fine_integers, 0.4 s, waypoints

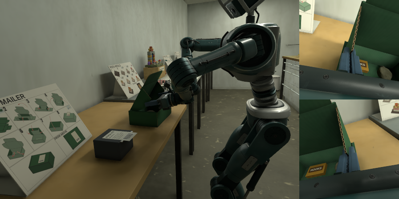R 500 -47 120, 98 -7 -20, -7 -100 -2, 2. L 505 170 119, 98 0 -21, 1 -100 2, 2. Base. Camera 142 1129 393, 33 -91 -24, -94 -33 -6
49973,-4715,11957,24049,-1043,19727,222,50519,17005,11927,24333,338,19641,199,0,0,0

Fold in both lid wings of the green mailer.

49757,-4698,11423,23989,-1014,19919,0,50445,16852,11633,24212,181,19778,0,-9,14,-3
